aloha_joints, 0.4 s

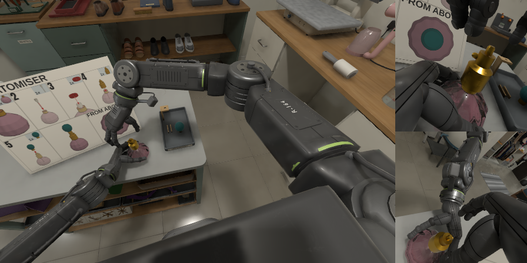R joints 82 6 -88 73 115 -69 -62, 456 120 141, -1 0 -100, -53 85 0, 63, tips 13 3 105, 20 78 106, 6 80 106, -8 34 55, -18 33 50. L joints 8 53 -46 118 -10 -21 128, 459 114 35, 27 -84 -46, -95 -30 0, 67, tips 14 2 104, 17 -76 106, 4 -80 106, -10 -78 102, -23 -74 92. Torso joints 729. Base. Camera 123 -19 568, 55 -16 -82, -28 -96 0
[0.136, 0.926, -0.807, 2.051, -0.175, -0.372, 2.228, 0.83, 0.014, 0.002, 0.104, 0.017, -0.076, 0.106, 0.004, -0.080, 0.106, -0.010, -0.078, 0.102, -0.023, -0.074, 0.092, 1.437, 0.103, -1.539, 1.271, 2.002, -1.201, -1.076, 0.79, 0.013, 0.003, 0.105, 0.020, 0.078, 0.106, 0.006, 0.080, 0.106, -0.008, 0.034, 0.055, -0.018, 0.033, 0.050, 0.729, 0.000, 0.000, 0.000]

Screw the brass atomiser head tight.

[0.136, 0.927, -0.809, 2.050, -0.174, -0.371, 2.228, 0.64, 0.011, -0.023, 0.104, 0.017, -0.062, 0.106, 0.003, -0.071, 0.105, -0.009, -0.073, 0.102, -0.023, -0.075, 0.092, 1.404, 0.008, -1.617, 1.088, 2.087, -1.291, -1.399, 0.58, 0.013, 0.016, 0.104, 0.020, 0.072, 0.105, 0.005, 0.071, 0.105, -0.009, 0.034, 0.055, -0.018, 0.033, 0.050, 0.728, 0.000, 0.000, 0.000]
